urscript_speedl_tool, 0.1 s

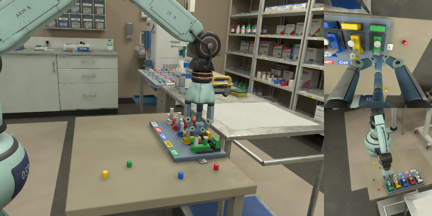R 119 287 761, 0 100 -1, -19 -1 -98, 0, tips 0 -6 147, 6 4 147, -5 4 147. Base. Camera 374, 1 28 96, 100 -4 0

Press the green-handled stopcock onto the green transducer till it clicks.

speedl(in_tool([0.102, 0.155, -0.037, -0.02, 0.01, -1.40]), a=5)
rq_move(237)
set_thumb([0.000, -0.084, 0.008])
set_index([0.073, 0.041, 0.009])
set_middle([-0.074, 0.042, 0.009])
set_base([0.000, 0.000, 0.00])
